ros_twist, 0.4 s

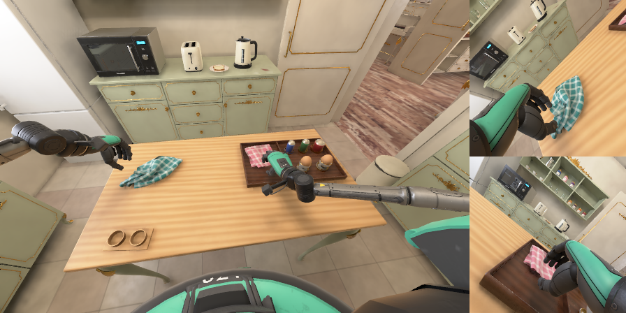R 475 -201 63, 48 7 -87, 87 11 49, 32, tips 15 23 125, 21 70 125, 4 71 125, -12 71 122, -28 73 109. L 493 319 153, -1 0 -100, -97 22 1, 29, tips 15 -25 124, 21 -68 125, 4 -69 125, -12 -68 121, -28 -70 109. Base. Head -8 46. Camera 90 -11 566, 67 -10 -74, -14 -99 0

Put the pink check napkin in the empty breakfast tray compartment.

right_twist: {linear: {x: 0.008, y: 0.001, z: -0.016}, angular: {x: 0.00, y: 0.00, z: 0.00}}
right_gripper: {position: 0.030}
right_thumb: {thumb_x: 0.000, thumb_y: 0.006, thumb_z: 0.000}
right_index: {index_x: 0.000, index_y: -0.003, index_z: 0.000}
right_middle: {middle_x: 0.000, middle_y: -0.006, middle_z: 0.000}
right_ring: {ring_x: 0.000, ring_y: -0.005, ring_z: 0.000}
right_little: {little_x: 0.000, little_y: -0.005, little_z: 0.000}
left_twist: {linear: {x: 0.000, y: 0.000, z: 0.000}, angular: {x: 0.00, y: 0.00, z: 0.00}}
left_gripper: {position: 0.028}
left_thumb: {thumb_x: 0.000, thumb_y: 0.000, thumb_z: 0.000}
left_index: {index_x: 0.000, index_y: 0.000, index_z: 0.000}
left_middle: {middle_x: 0.000, middle_y: 0.000, middle_z: 0.000}
left_ring: {ring_x: 0.000, ring_y: 0.000, ring_z: 0.000}
left_little: {little_x: 0.000, little_y: 0.000, little_z: 0.000}
cmd_vel: {linear: {x: 0.000, y: 0.000}, angular: {z: 0.000}}
head: {pan: 0.00, tilt: 0.00}
